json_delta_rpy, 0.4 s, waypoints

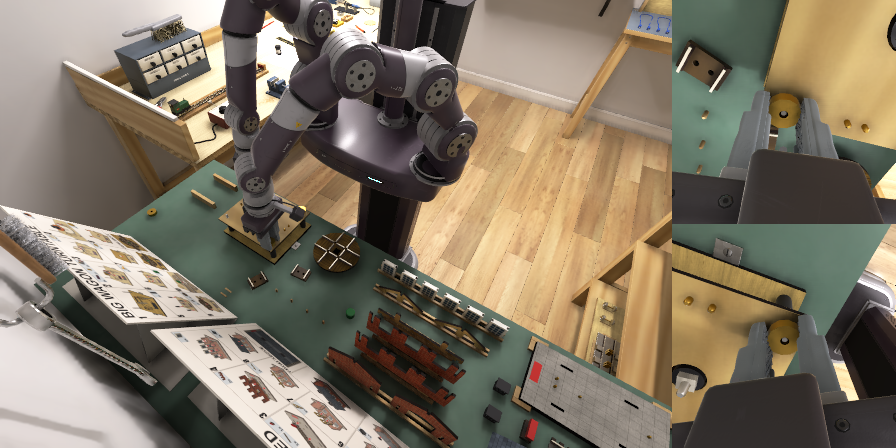R 291 -227 839, 0 0 -100, -85 -53 0, 23. L 416 -69 840, -1 0 -100, -99 -11 1, 23. Base. Camera 731 349 1508, -52 -36 -77, -58 82 1

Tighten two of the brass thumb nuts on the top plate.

{"right": {"position": {"x": 0.4, "y": 0.9, "z": 0.1}, "rotation": {"roll": 0.1, "pitch": 0.1, "yaw": -4.1}, "grip": 0.13}, "left": {"position": {"x": -0.2, "y": -0.1, "z": 0.0}, "rotation": {"roll": 0.0, "pitch": 0.2, "yaw": 0.7}, "grip": 0.36}, "base": {"forward": -0.2, "left": 0.1, "turn_left": 0.0}}
